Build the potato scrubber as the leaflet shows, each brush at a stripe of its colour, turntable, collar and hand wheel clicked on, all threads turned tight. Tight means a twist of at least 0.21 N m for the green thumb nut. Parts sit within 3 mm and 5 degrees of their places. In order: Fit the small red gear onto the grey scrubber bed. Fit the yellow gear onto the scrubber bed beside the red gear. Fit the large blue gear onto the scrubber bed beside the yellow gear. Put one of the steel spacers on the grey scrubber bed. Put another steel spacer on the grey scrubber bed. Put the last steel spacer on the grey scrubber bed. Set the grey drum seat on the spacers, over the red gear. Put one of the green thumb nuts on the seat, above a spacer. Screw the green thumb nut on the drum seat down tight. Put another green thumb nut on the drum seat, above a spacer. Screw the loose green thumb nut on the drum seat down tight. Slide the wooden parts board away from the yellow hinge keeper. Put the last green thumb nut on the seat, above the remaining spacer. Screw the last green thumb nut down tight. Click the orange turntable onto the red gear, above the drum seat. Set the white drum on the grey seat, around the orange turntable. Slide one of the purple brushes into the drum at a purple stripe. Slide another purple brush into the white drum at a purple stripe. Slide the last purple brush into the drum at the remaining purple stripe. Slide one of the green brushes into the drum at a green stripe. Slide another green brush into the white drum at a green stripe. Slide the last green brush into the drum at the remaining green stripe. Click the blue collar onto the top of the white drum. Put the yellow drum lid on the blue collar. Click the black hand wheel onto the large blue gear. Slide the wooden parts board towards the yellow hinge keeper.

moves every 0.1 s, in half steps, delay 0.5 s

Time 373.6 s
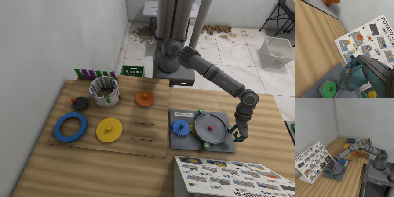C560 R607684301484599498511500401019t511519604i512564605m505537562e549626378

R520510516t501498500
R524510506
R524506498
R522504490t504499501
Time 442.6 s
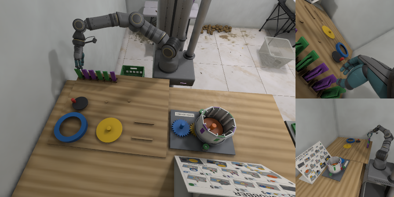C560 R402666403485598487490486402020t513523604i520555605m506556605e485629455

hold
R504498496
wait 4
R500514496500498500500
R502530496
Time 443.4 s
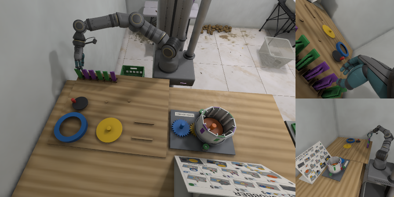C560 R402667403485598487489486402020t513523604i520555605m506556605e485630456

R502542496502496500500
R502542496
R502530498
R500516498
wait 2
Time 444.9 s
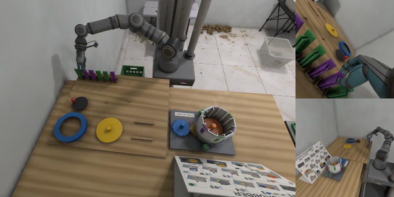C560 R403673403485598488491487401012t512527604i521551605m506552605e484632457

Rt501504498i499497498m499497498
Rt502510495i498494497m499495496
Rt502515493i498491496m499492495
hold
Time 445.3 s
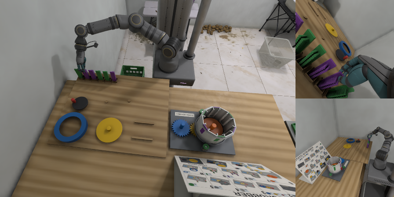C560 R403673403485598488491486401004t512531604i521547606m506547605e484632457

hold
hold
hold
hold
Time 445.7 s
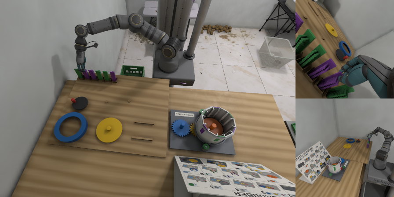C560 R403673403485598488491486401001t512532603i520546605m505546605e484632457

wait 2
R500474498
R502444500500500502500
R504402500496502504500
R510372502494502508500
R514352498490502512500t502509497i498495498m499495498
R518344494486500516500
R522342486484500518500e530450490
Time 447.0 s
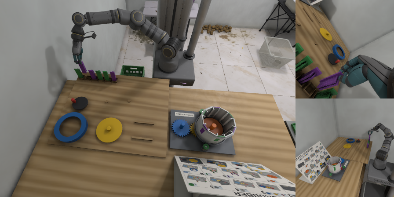C560 R404651403480597484491482402001t512532603i520546605m505546605e487625455

R550354466484496522500
R558356462484494522500
R564360459484494520500m499493497
R572364455486492520500
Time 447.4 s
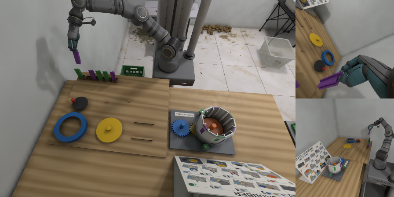C560 R407630400471593477493474404001t512532604i520546605m505546605e491619454

R578370451486490520500
R586376449486490520500
R592380447488490520500
R600388443488488520500t501513495i499494497m499494497
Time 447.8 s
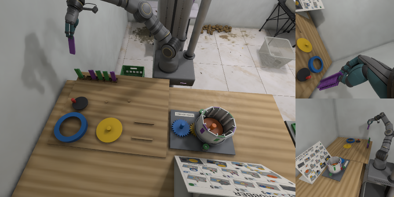C560 R414607395461587469499466406000t512532603i519545605m506545605e495613452

R606394441490486520500t501510497i499495498m499495498
R609404437492486518500
R613410435492486518500e552468478
R619420431494484516500e556470480
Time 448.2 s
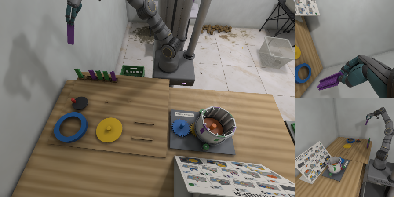C560 R426587388454579461507459409000t512532603i519545605m506545605e500608449

R623428429494484516500e556472480
R629438427496482514500
R629448427496482514500
R633458425498482512500
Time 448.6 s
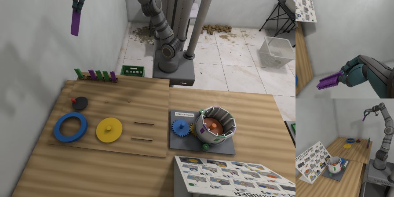C560 R444569378448572453519456412001t512532604i519546605m505546605e509602446

R635468423500482512500
R637478421500480512500
R637488421502480510500
R637498423502480510500
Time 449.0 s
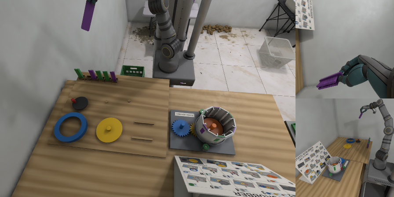C560 R460559369447567448528456415001t512532604i519546605m505546605e516598444

R639506423504480508500
R637516423506480508500
R637524425508478506500
R635534425508478506500
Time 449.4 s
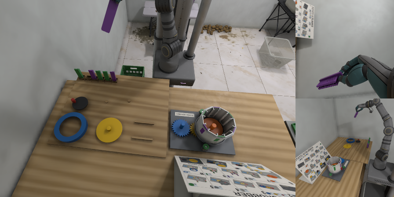C560 R481554357448563442539458418001t512532604i519546605m505546605e524595442

R633542427508480504500
R631550429510480504500
R631558431512480502500
R627564433512480500500
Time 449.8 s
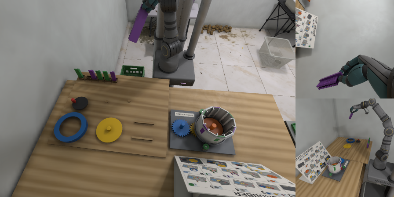C560 R505555344452562438551462422001t512532604i519546605m505546605e530594439

R625572435514480500500t500510496i500495498
R622578439514480500500
R620586441516480498500
R618590445516482498500
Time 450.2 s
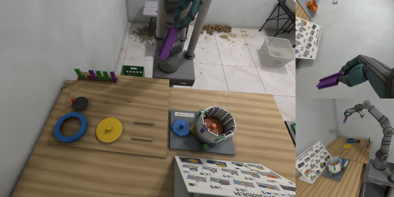C560 R523561334456564437558467426001t512532604i519546605m505546605e532594438

R614594449518482496500
R610600453518482496500
R608604455518482494500
R604610459520484494500
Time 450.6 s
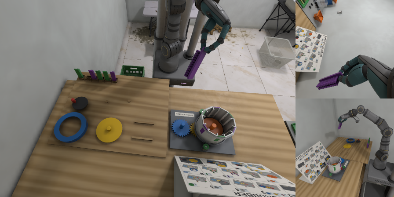C560 R543572325462568437566472430001t512532604i520545605m505546605e535593434

R602612461520484492500
R598616467522484492500
R596620469524484490500
R592624473524486490500
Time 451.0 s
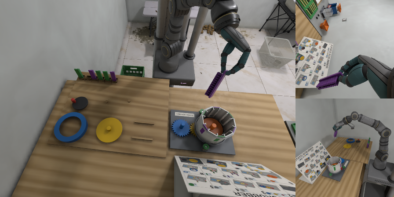C560 R563589316470575441572478435001t512532604i521545605m505546605e540593427

R590626475526486490500
R584626477526486490500
R576622479524488488500
R560606480520490490500
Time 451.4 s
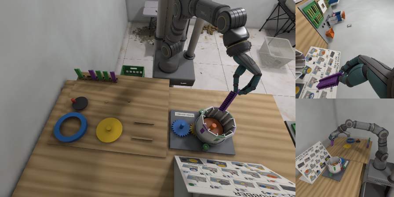C560 R578606311478582448577482439001t511532604i521545605m505546605e545595421

R542584482516494490500e528520464
R524552488e520514476
R510526492506498496500t501511496i499496499m500494496e514508488
hold
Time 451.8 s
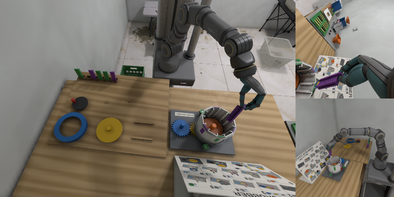C560 R592626308486590458580486442001t511532604i521545605m505546605e550597414

hold
R498500500
hold
hold
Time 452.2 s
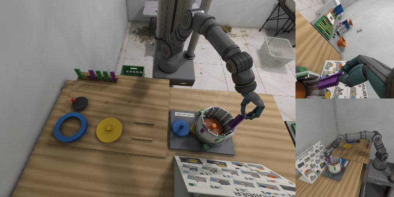C560 R598637306490593464581487443001t511532604i521545605m505546605e553600409

R496496498502500502500
R496496496504500504500
R496500494
R498506496504502502500
R500508498
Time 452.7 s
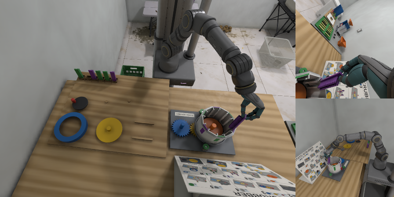C560 R598637306491593465581487443001t512532604i521545605m506546605e554600409

R504508498
R508506498
R510502500
R512502500t502511496m499494497
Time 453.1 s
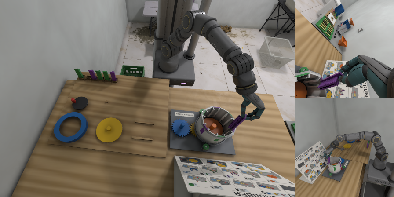C560 R598637305489593466582489443001t512532604i521545605m506546605e555601408

R510502500
R504506498502498498500
R498508496
R492508494506498494500
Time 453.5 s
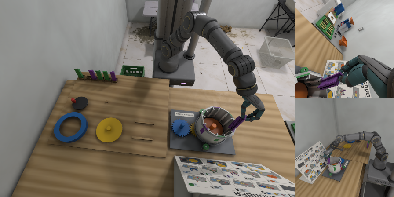C560 R599639305489594467581489443001t512532604i521545605m506546605e555601407

R490508492508498492500
R488506490510498490500
R488506490512498490500
R486506490512498490500
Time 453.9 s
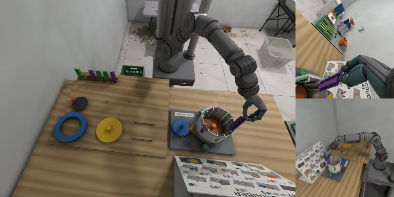C560 R600639305489594467581489443001t512532604i521545605m506546605e556601407

R486506490512498492500
R486506490512498492500
R488506490512496492500
R486506488512496490500
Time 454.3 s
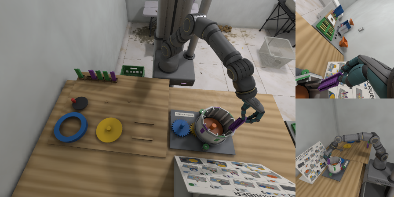C560 R599641304494596472581488443001t512532604i521545605m506546605e555602404

R486506490510498490500
R488504492
R492502496504500496500
hold
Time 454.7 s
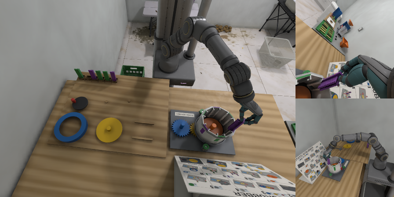C560 R598642303498597477582489443001t512532604i521545605m506546605e555604401

hold
hold
hold
hold
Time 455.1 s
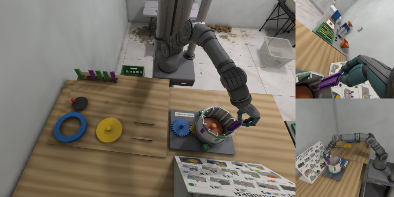C560 R596643301502598482582488444001t512532604i521545605m506546605e554606398

Rt502511496i498495498m499495498
R496500502
hold
hold
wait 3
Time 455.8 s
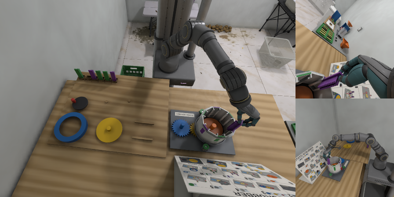C560 R596643301503598483582488444001t512532604i521545605m506546605e554606398

hold
R498516500
R498536500
R498556500
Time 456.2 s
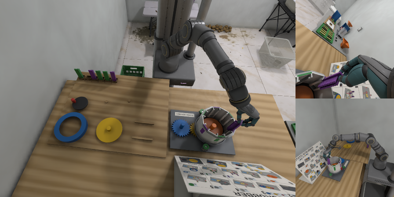C560 R596643301503598483582488444001t512532604i520546605m505546605e553606398

R498566500
R498566500
R498560500
R498542500
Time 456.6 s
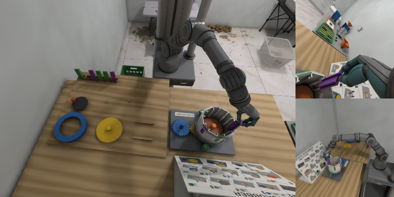C560 R596644302503598483582488444001t512532604i520546605m505546605e553606398

hold
hold
hold
hold
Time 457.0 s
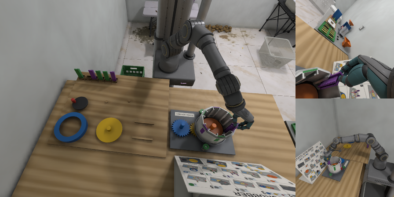C560 R596652301503598483582488444001t512532604i520546605m505546605e553606398

Rt501508497i499496498m500496498
Rt500503499i500499499m500499499
Rt500499500i500501500m500501500
Rt500499500i500501500m500501500
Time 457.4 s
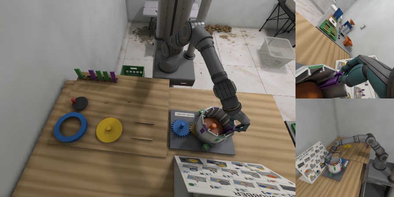C560 R596658301503598483582488444001t512532604i520546605m505546605e553606398

Rt500498500i500502500m500502500
Rt500497500i500502500m500502500
Rt500495500i500506500m500506500
hold
R498500500
Rt501498501
hold
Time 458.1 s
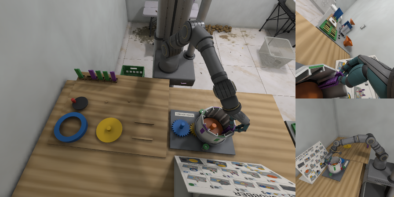C560 R596658301503598483582488444006t512530604i520548605m505548605e553606398

hold
hold
hold
hold
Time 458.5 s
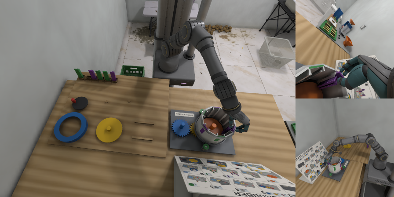C560 R596658301503598483582488444015t512526604i520553605m505553605e553606398

hold
hold
hold
R498494500
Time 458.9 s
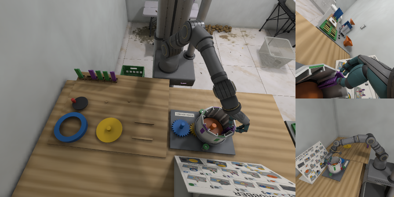C560 R596658301503598483582488444016t513525605i520554605m505554605e553606398

R496470500t500498500i500502500m500502500
R494444502500504500500
R478426512502516500500
R460422524502532500500
R444436534502544500500
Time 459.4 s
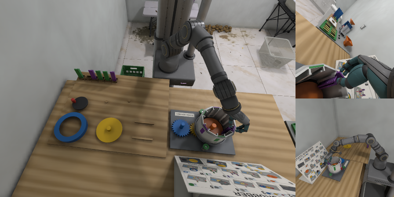C560 R596658301503598483582488444016t513525605i520554605m505554605e553606398

R436452541502552500500
R432468543502554500500
R432478543502554500500
R432482543502554500500
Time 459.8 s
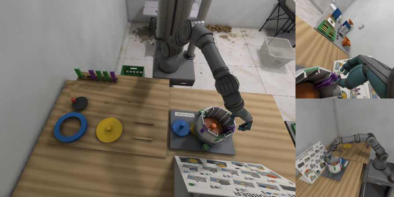C560 R594649303502599483578488439020t513523605i520556605m505556605e553604401

R432486543502554500500
R432488543502554500500
R430492543502556500500
R432494541502556500500
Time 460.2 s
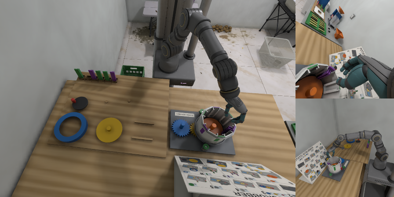C560 R585643308498599484561489422020t513523605i520556605m505556605e551599409

R432494541502556498500
R432494541502556498500
R430494541502556498500
R432496541502556498500
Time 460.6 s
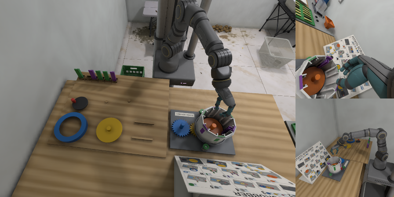C560 R575641315493599486537489408020t513523605i520556605m505556605e547595419

R430498541502554500500
R432498541502554500500
R430498541502554500500
R432500541502556498500
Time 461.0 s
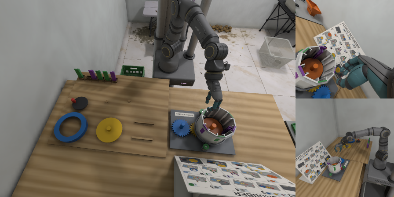C560 R565640321491599489509490401020t513523605i520556605m505556605e541593426

R432500543502556498500
R430502543502556498500
R432500543500554498500
R430502541500554498500
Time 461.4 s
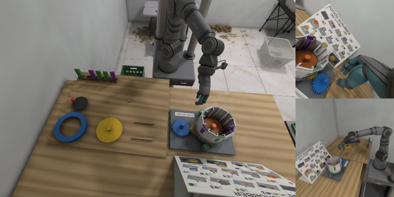C560 R553640329489599494477491403020t513523605i520556605m505556605e536593432

R430502541500554498500
R430504541502556498500
R432504543502556498500e490502506
R432504541500554498500
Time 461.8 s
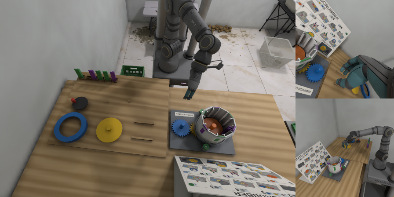C560 R544640335489599497453492412020t513523605i520556605m505556605e535593434

R432504543500554498500
R430504541500554500500
R430504543500556500500
R432504543500556498500
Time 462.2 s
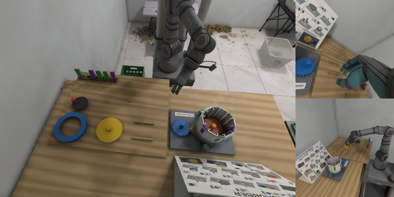C560 R533640342490599501427493432020t513523605i520556605m505556605e533593437

R432506543500554498500
R432506543500554498500
R430506541500554498500
R430506541500554500500
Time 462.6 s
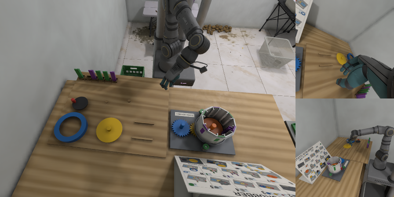C560 R524641348491600503412494452020t513523605i520556605m505556605e532594438

R430506541498554500500
R432508543498554500500
R432508543498556498500
R432508543498556498500
